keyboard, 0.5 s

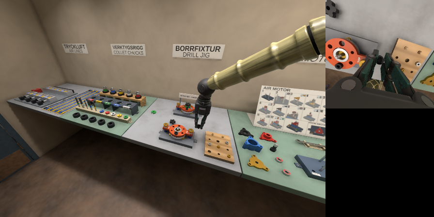R 219 423 528, 1 100 -1, 94 -1 -35, 18. Base. Head -2 31. Camera 536, 0 51 86, 100 0 0

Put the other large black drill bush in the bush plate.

> a94 f3 w39 x8
